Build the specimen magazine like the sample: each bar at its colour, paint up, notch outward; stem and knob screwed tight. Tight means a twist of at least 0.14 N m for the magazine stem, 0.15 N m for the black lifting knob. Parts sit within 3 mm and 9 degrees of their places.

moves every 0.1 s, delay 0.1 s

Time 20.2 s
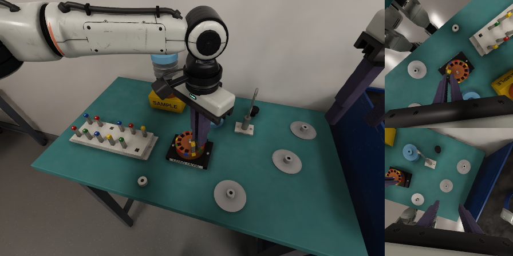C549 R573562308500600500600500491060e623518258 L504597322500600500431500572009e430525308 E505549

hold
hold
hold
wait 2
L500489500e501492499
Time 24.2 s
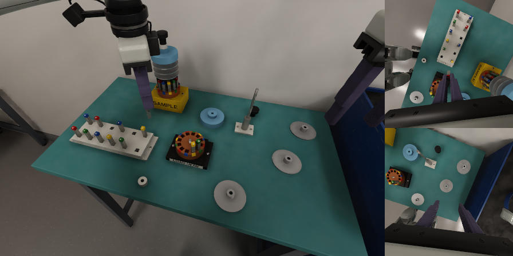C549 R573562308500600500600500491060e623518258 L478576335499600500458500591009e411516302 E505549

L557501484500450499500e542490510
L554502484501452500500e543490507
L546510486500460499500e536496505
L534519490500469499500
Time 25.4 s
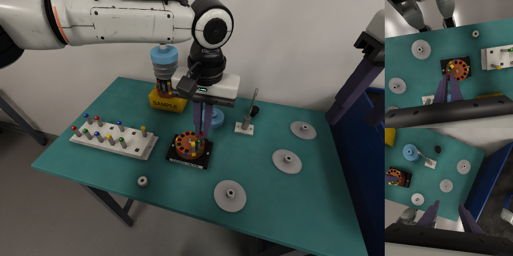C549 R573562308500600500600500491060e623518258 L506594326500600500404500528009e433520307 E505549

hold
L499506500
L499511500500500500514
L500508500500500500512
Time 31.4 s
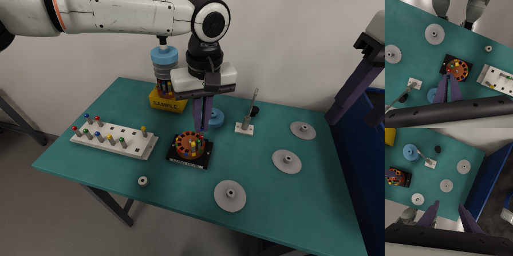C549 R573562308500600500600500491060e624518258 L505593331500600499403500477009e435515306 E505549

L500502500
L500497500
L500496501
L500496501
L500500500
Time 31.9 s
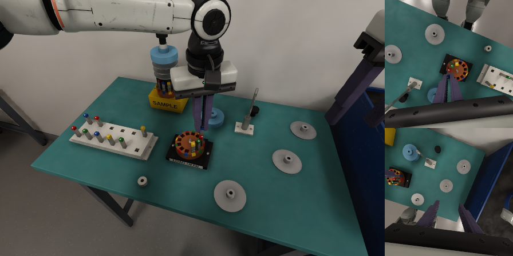C549 R573562308500600500600500491060e623518258 L505592331500600500403500477009e435514306 E505549

L500503500
L500506500
L500507500e501499500
L500505500
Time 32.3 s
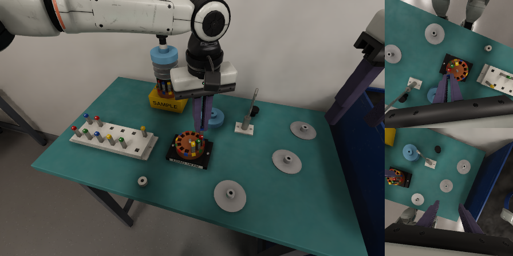C549 R573562308500600500600500491060e623518258 L505594331500600500403500477009e435515306 E505549

hold
hold
hold
L499505500
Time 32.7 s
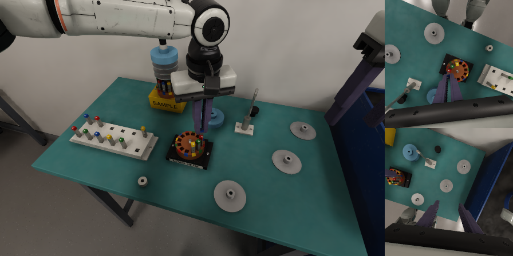C549 R573562308500600500600500491060e624518258 L505595331500600500403500477009e435515306 E505549

L499510500500500500514
L500508500500500500512
hold
hold
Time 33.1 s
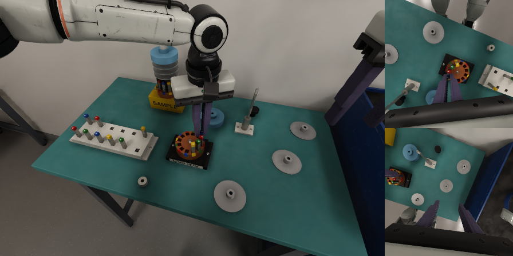C549 R573562308500600500600500491060e624518258 L505597331500600500403500477015e435516306 E505549

hold
hold
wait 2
L500488500
L496477501500497500500
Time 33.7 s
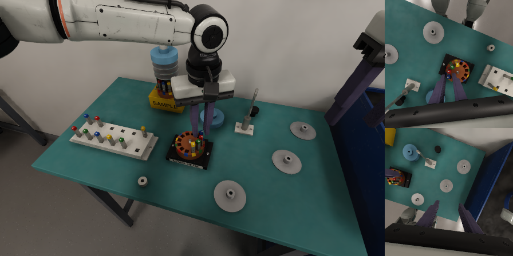C549 R573562308500600500600500491060e624518258 L505595330500600500403500477021e435515306 E505549

L477477505500483500500
L455484509500468500503e463487491
L441493512500458500500e453489487
L436500512500453500500e452494485
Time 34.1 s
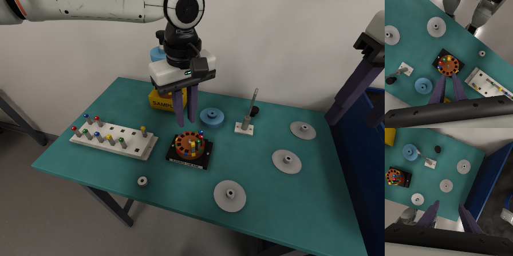C549 R573562308500600500600500491060e624518258 L488588334501600500421501439021e421510302 E505549

L436507512499454500500e455499484
L442513512499458500500
L462525508500472501500
L483534503500487501500
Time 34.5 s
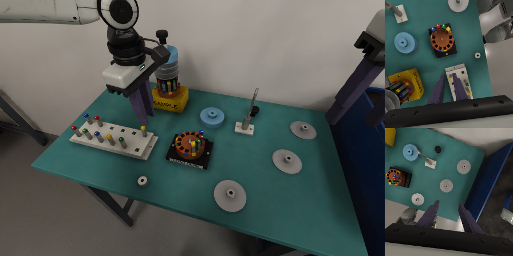C549 R573562308500600500600500491060e624518258 L465594339501600500469500405024e404511297 E505549

L495531501
L499522500
L500511500
hold
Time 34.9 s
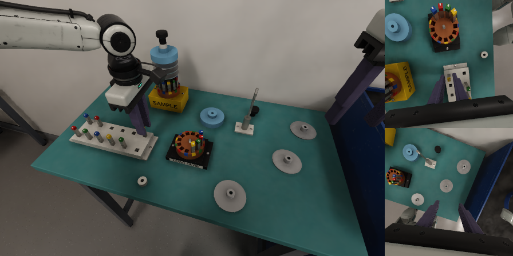C549 R573562308500600500600500491060e624518258 L464604339500600500472500404024e404516298 E505549

hold
hold
L500500500500500500476
hold
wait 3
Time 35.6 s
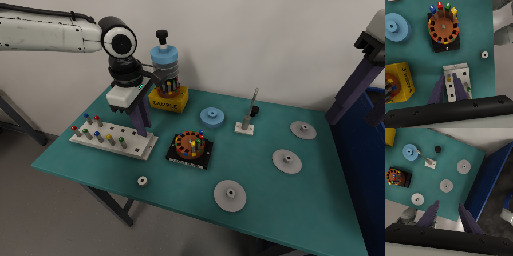C549 R573562308500600500600500491060e623518258 L464604339500600500472500404010e404516298 E505549

hold
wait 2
L500493500
L500481500e501489497
L502465500500503500500e501483495
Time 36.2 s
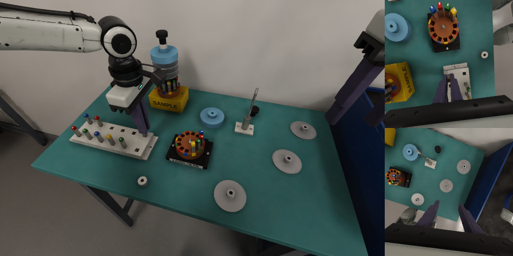C549 R573562308500600500600500491060e623518258 L464602339500600500472500404009e404514297 E505549

L504451500500508500500e502480494
L508451499500522500500e505483496
L515462497500541501500e511489501
L520475497500554501500e514496505
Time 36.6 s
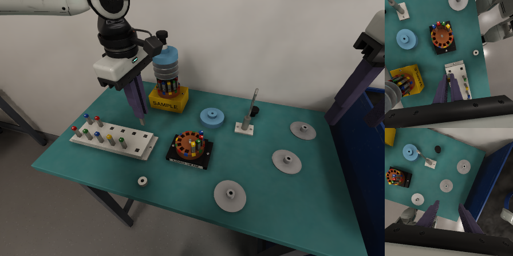C549 R573562308500600500600500491060e624518258 L466583339500600500449501414009e406507296 E505549

L522485497500558500500e514501507
L521493497499558500500e514504508
L521497498500558500500e514505508
L521499498500558500500e514506508
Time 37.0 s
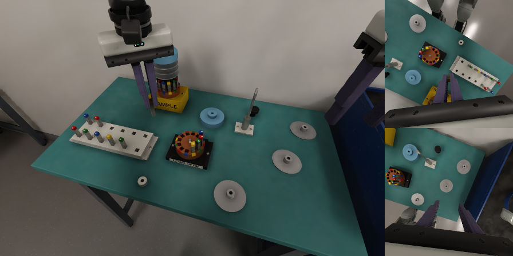C549 R573562308500600500600500491060e624518258 L476577338500600500401500484009e412508299 E505549

L521499497500558500500e515507508
L521500497500558500500e516507508
L521500497501558500500e517507508
L522500497501558500500e516507507
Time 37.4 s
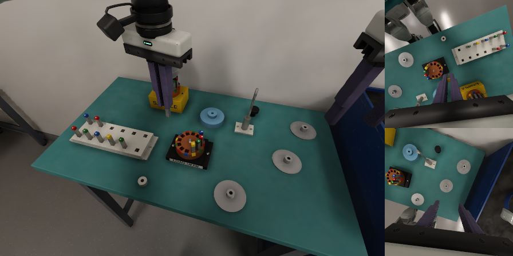C549 R573562308500600500600500491060e623518258 L485577336500600499425500566009e419511303 E505549

L521500497500558500500e517506506
L521500497500558500500e518506506
L522500498500558500500e517507505
L521503498500558500500e517508505
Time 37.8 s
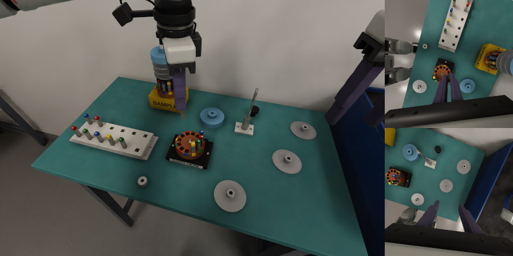C549 R573562308500600500600500491060e623518258 L494577335500600500503500600009e427514305 E505549

L521509497500557499500e516510505
L516518498501545499500e511513505
L509527499501525500500e505515504
L503530500500510500500e501514503
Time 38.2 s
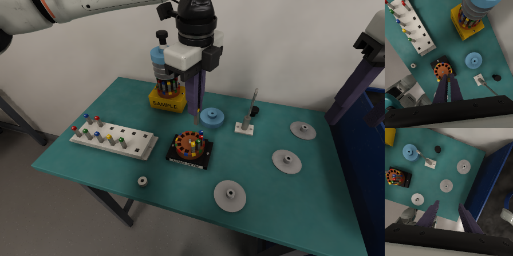C549 R573562308500600500600500491060e623518258 L502582334500600500569500572009e432520307 E505549

L501525500
L500519500
L500514499
L500509500
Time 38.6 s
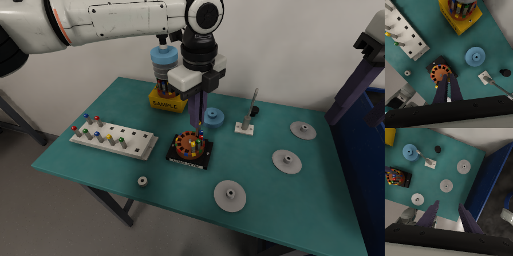C549 R573562308500600500600500491060e624518258 L503593334500600500572500569009e432524308 E505549

L500504500
hold
hold
L500505500
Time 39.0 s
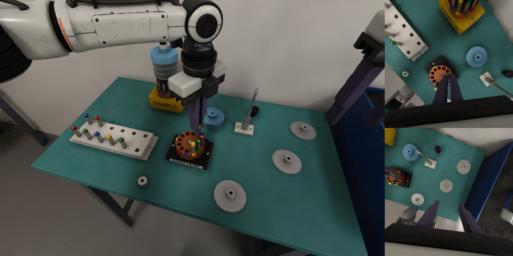C549 R573562308500600500600500491060e624518258 L503594334500600500572500569009e432525308 E505549

L500510500500500500514
L499508500500501500512
hold
L500500500500500500500
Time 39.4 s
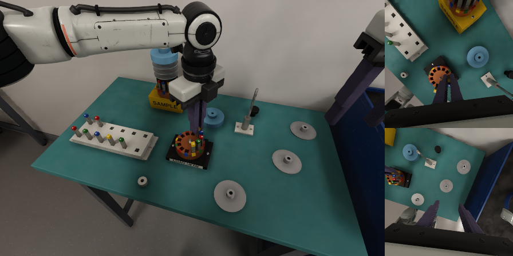C549 R573562308500600500600500491060e623518258 L502597334500600500573500569009e432526308 E505549

hold
hold
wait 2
L500489500
L496479500500499500500
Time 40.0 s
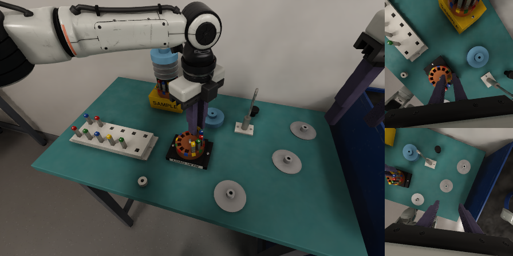C549 R573562308500600500600500491060e623518258 L502597334500600500573500569021e432526308 E505549

L479477498500494500500
L460482496500488500500e462489492
L445491494500484500500e449493487
L437498493500482500503e444497482
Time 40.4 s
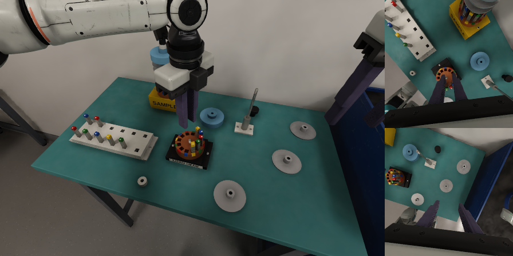C549 R573562308500600500600500491060e623518258 L490588333500600501564499577021e417521305 E505549

L435501493499481500500e443501477
L436503493499482500500e446505473
L439509493499483501500e453507472
L447516494499485501500e461509473
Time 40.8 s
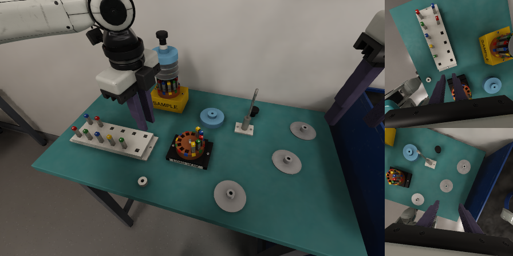C549 R573562308500600500600500491060e624518258 L463589330501600501540499592023e393523293 E505549

L467526497499490501500
L485533499499496501500
L496529500
L499520500
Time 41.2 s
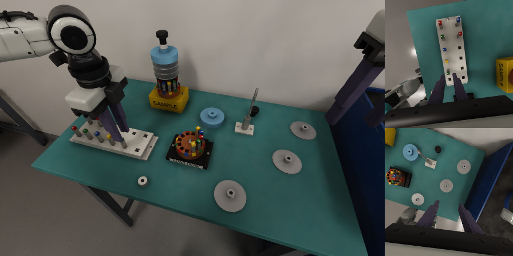C549 R573562308500600500600500491060e623518258 L450600329500600500529500596024e386529289 E505549

L500510500
hold
hold
hold
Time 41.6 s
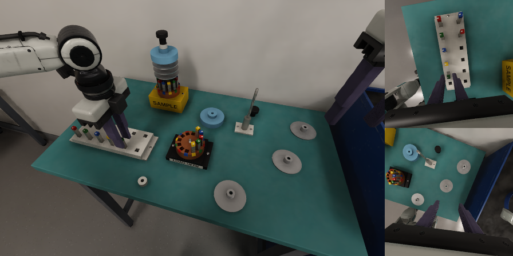C549 R573562308500600500600500491060e623518258 L450604329500600500529500596024e387530289 E505549

L500500500500499500476
hold
hold
hold
hold
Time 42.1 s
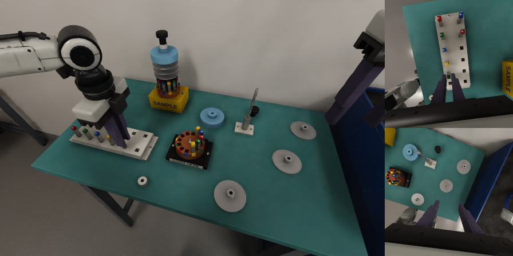C549 R573562308500600500600500491060e623518258 L450604329500600500528500596009e387530289 E505549

hold
L500493500
L500481500
L501465500500498500500
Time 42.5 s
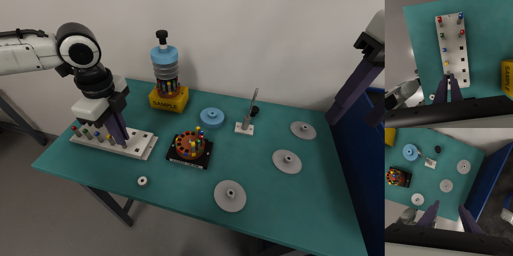C549 R573562308500600500600500491060e624518258 L450600329500600500528500596009e386529289 E505549

L503451500500495500500e503478499
L510450502500482500500e509476503
L521459503500462500500e518477509
L529473504500448500500e524480513
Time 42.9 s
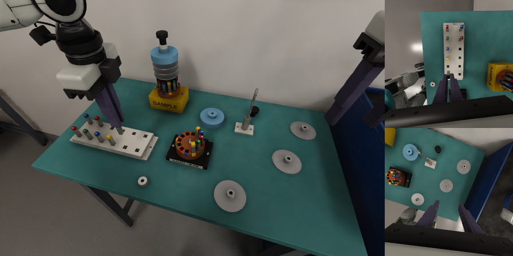C549 R573562308500600500600500491060e624518258 L455581329500600500498500600009e391519291 E505549

L531485504500443500500e526483514
L531494504500442500500e525487513
L531498505500442499500e525489512
L531500505500442499500e526491511
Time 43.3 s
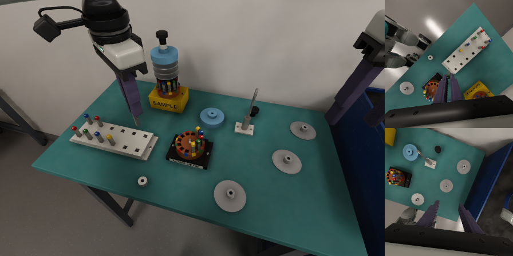C549 R573562308500600500600500491060e624518258 L468577331500600500422500563009e402513296 E505549

L531500505500442499500e526490509
L531500504500442500500e527489508
L531499505501441500500e528489507
L531500504501441500500e528490505
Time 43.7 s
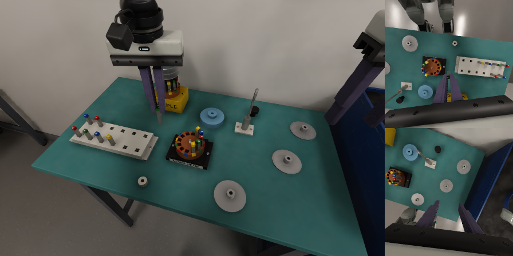C549 R573562308500600500600500491060e623518258 L482577333499600500402499480009e415508300 E505549

L531500504500442499500e529491504
L530503504500443499500e529492503
L529509505501444499500e528494503
L523518504501456500500
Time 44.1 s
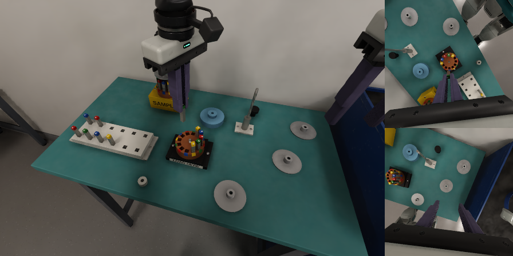C549 R573562308500600500600500491060e623518258 L495578335500600500452500412009e428505302 E505549

L512528502500477499500
L504531501500492499500
L500525500
L500518499
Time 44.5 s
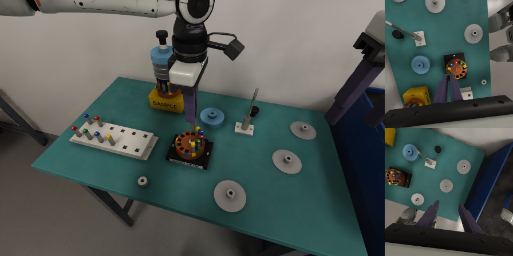C549 R573562308500600500600500491060e624518258 L499590335500600500472500404009e432510304 E505549

L500514499
L500509500
hold
hold
